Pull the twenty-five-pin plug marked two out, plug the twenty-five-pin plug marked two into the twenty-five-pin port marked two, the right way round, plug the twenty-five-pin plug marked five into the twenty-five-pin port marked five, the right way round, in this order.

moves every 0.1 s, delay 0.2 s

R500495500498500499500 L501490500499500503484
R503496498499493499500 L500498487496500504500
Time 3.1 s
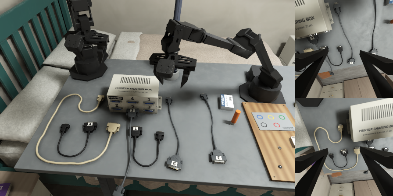C543 R444605415499600501597501476066 L518613389502600501597499475066

R507497494501482498500 L498509468492500506500
R512499490503471498500 L500515448488500509500
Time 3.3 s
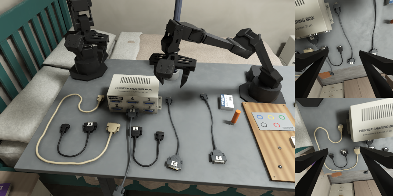C543 R444605414499600501598501480066 L517616388502600500597498475050

R517501486504463497500 L504517436485500510500
R520502484504459496500 L508519432483502510500
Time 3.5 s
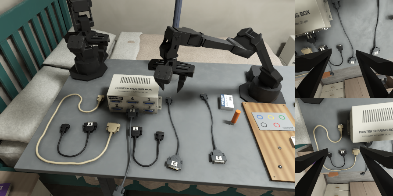C543 R445605413500600503600500492066 L516621382500600496596499474050

R521502484504457495500 L512519435482504509500
R521503485504456494500 L514523442482506508500
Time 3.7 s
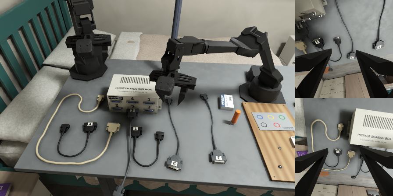C543 R448607411500600506599499516066 L517627371497599488596500473050

R520504485504456493500 L517527449483507507500
R520505485504456493500 L515530461486506506500
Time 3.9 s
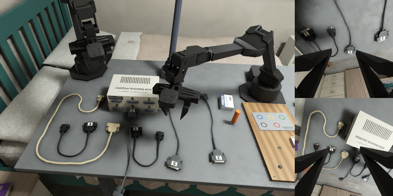C543 R452608408501599511588494547066 L520636359493597478595500469050

R520506485504457492500 L510529476490504505500
R521507486504457491500 L504523488
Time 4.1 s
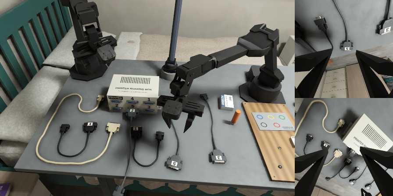C543 R454610406501599513577490563066 L523642354492596473594499467050

R521508487504457490500 L500516497
R520508488504457490500 L499508499
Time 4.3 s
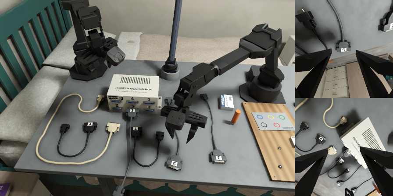C543 R457612404502599517558485580066 L524649352491595470594499466050

R519508488504457489500
R519509488504457489500 L498495499
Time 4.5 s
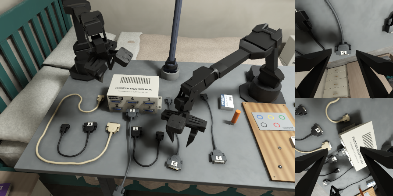C543 R460615401503598522529479593066 L524653352489595469594499465050

R519510489504457488500
R518511490504458487500
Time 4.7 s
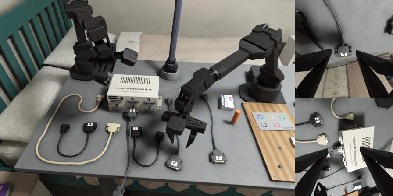C543 R462616400503597525509475596066 L524653352489594469594499465050

R518511491503458486500
R517512491503458485500
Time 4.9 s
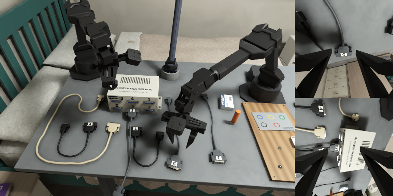C543 R465619398502596528483472595066 L524653352489594469594499465050

R518513491503458484500
R518513492504458484500
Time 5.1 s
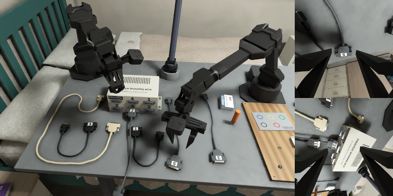C543 R468623396503595532452473583066 L524653352489594469594499465050

R517514493504459484500
R516514494504459483500
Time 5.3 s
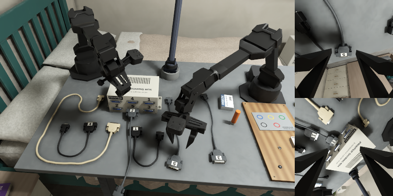C543 R470625395503594535436475572066 L524653352489594469594499465050

R515515495503460482500
R515517495503462482500
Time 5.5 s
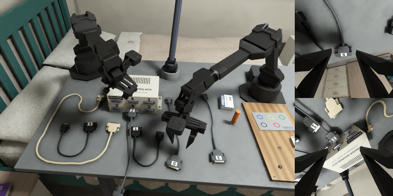C543 R472629394502592539418480554066 L524653352489594469594499465050

R514519495503466483500
R512525496502474487500
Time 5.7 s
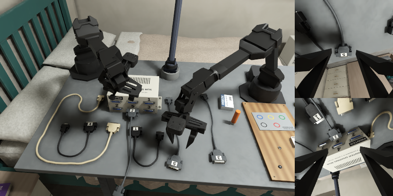C543 R474632393503591542406488533066 L524653352489594469594499465050

R509532497501483491500
R506534498499490494500
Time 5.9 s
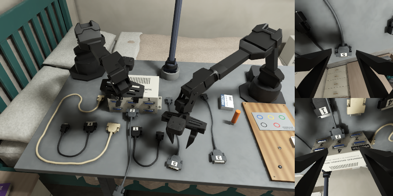C543 R476638393502589545401496513066 L524653352489594469594499465050

R503533501
R501524502
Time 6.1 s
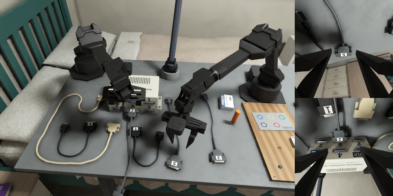C543 R477645392503589545400499508066 L524653352489594469594499465050

hold
R501502501
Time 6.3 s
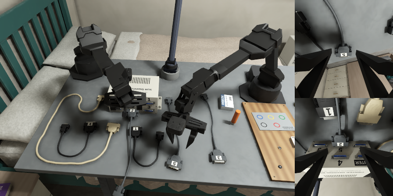C543 R477649393503589545400499507066 L524653352489594469594499465050

hold
hold
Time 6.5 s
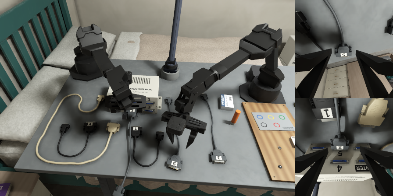C543 R477651393503589545400499507066 L524653352489594469594499465050

R505499505498502499500 L497498497499497504500
R510506512497505500500 L495508495501491508500
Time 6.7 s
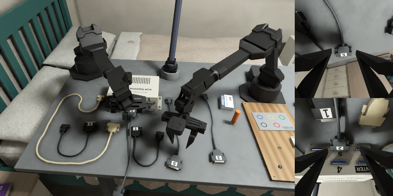C543 R477651393503589545400499507066 L524653352489594469594499465050

R513509518496506499500 L495519493501489509500
R514504519494505498500 L498526493502491507500
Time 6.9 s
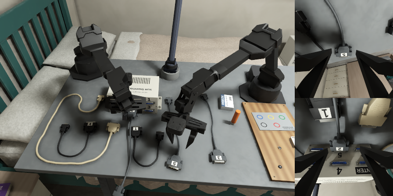C543 R477655394502589546400498510066 L524654352487594469595502468050

R512500517493503497500 L500525494
R508498512 L500520497
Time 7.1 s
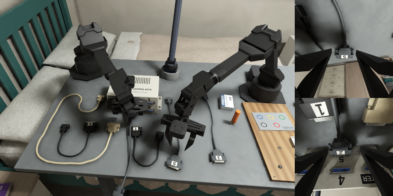C543 R479659399503589545401497513066 L523660350485594469597507475050

R506494507495501496500 L499513498
R504490502
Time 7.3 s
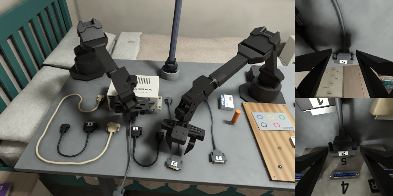C543 R480661401504590543401498514066 L524664350485594470597508476050

hold
hold
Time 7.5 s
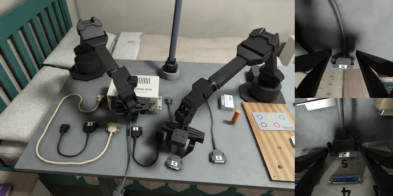C543 R480662402505590543401498514066 L523666350485594470597508476050

R503483498496500497460 L499496498499500501460
R503483497496500498460 L499496499499500501460
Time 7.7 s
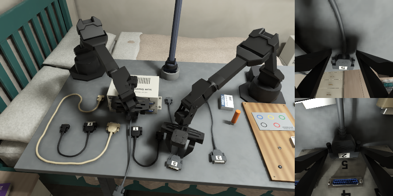C543 R480663402505590543401498514066 L523666350485594470597508476050

R503483497496500498460 L499496499499500501460
R503483497496500498460 L499496498499500501463
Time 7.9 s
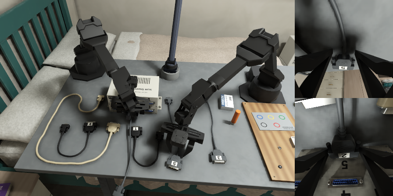C543 R480663402505590543401498515055 L523666350485594470597508476037

R503483497496500498490
R503483497496500498490
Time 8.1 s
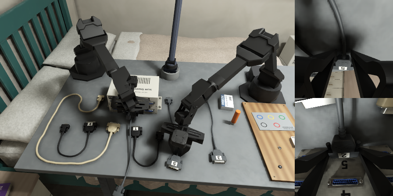C543 R480663402505590543401498515054 L524666350485594470597508476014

R503483497496500498490
hold
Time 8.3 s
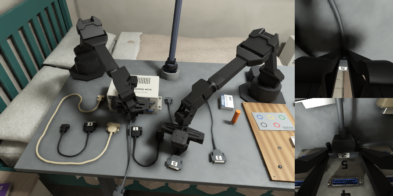C543 R480663402505590543401498515054 L524666350485594470597508476008

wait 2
R492485485495503499500
R481487474493506500500
R474486467492508500500
R469485461490509499500
R469484458489510499500
R470483456488510498500
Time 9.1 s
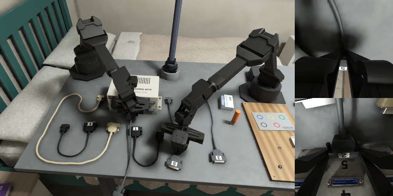C543 R480662402505590543401498515054 L524666350485594470597508476007

R471483455
hold
R471483458
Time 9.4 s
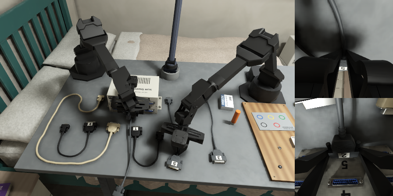C543 R480662401505591542401499515054 L524666350485594470597508476007

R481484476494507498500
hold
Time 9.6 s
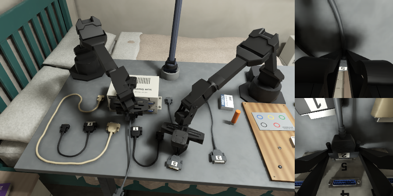C543 R475662394508593537402500521054 L524666350485594470597508476007

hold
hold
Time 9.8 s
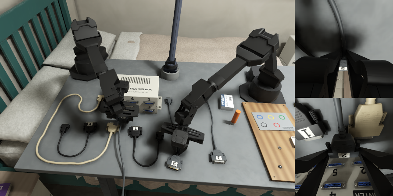C543 R471662392509593535403500524054 L524666350485594470597508476007

hold
R490489501498497499500 L499480503
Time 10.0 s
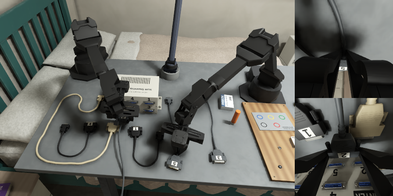C543 R472662392508593535403500523054 L524666350485594470597508476007

R478492507501495499500 L500467509
R469492513502493500500 L504462524
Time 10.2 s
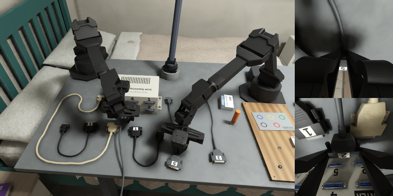C543 R472662392508593535403500523054 L524666350485594470597508476007

R469489514501495499500 L504462538
R479484513 L505469549
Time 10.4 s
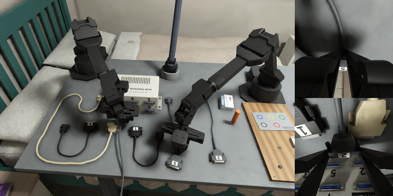C543 R469664394506592539402499519054 L525665352487595471597506476007

R491481511497499498500 L505477553
L506481554
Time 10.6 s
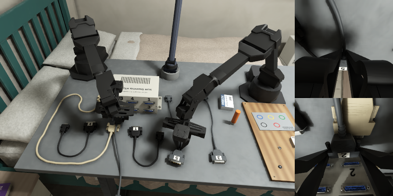C543 R463664397505591541401498516054 L526662358488595471597506477007

L507482553
L508483552
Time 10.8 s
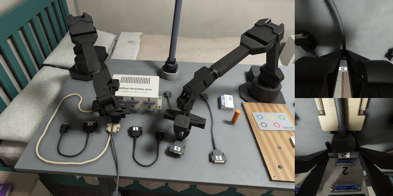C543 R461663399505591541401498516054 L528661367487595471597506477007

R503485498 L508484551498501503500
L508485551
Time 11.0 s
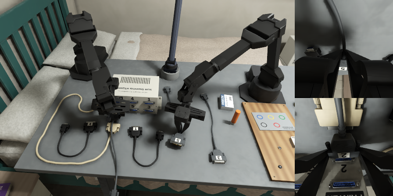C543 R461663400505591541401498516054 L529661376488595471597506477007

L507486551
L507486552
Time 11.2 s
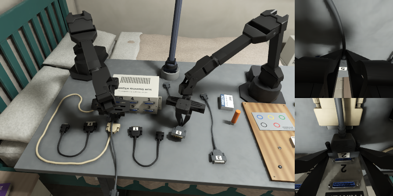C543 R461663400505591541401498516054 L532660387488595471597505477007

L506487553499501504500
L506488556
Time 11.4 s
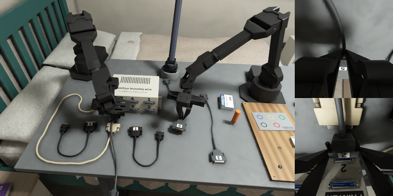C543 R461663400505591541401498516054 L533660393488595470597505477007

L506490555
L506496550
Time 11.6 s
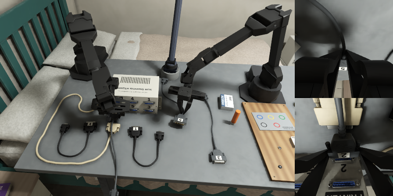C543 R461663400505591541401498516054 L535660403487595470597506478007

L504499540499502503500
L501498526
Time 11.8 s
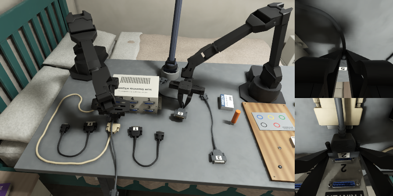C543 R461663400505591541401498516054 L536661410487595470597506478007

hold
L498492502
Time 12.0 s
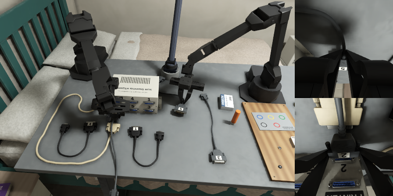C543 R461663400505591541401498516054 L537662417487594470597506477007

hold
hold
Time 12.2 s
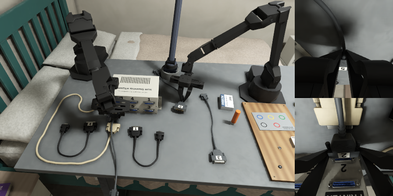C543 R461663400505591541401498516054 L537663418487594470597506476007

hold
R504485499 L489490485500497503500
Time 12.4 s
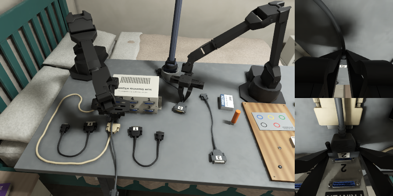C543 R461663400505591541401498516054 L538663418487594470597506476007

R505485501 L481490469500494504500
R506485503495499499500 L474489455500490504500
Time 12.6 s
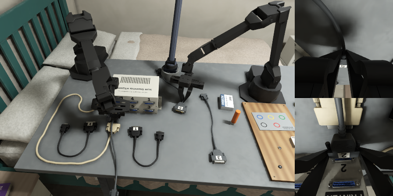C543 R461663400505591541401498516054 L537662417486594470597507477007

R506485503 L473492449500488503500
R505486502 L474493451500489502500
